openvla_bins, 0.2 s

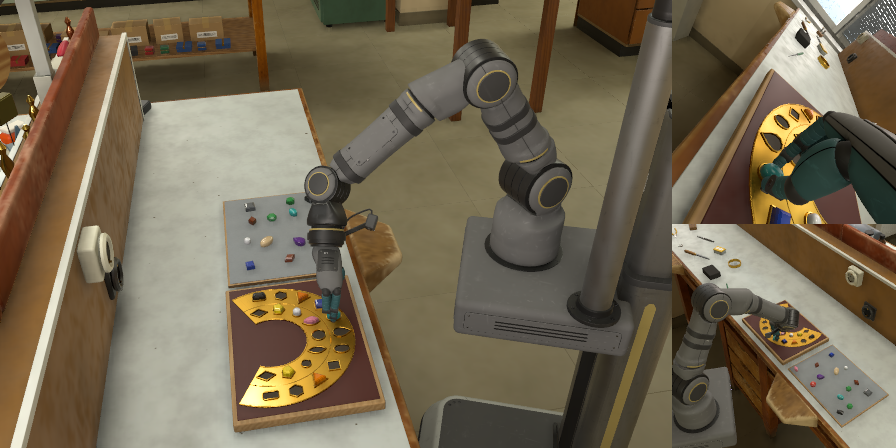R -4 151 1147, 2 84 54, -7 54 -84, 5, tips 13 26 105, 13 50 106, 5 38 55. Base. Camera 808, -3 -82 -57

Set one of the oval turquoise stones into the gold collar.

127 128 127 128 128 128 0 129 125 129 128 131 129 128 128 128 128 128 128
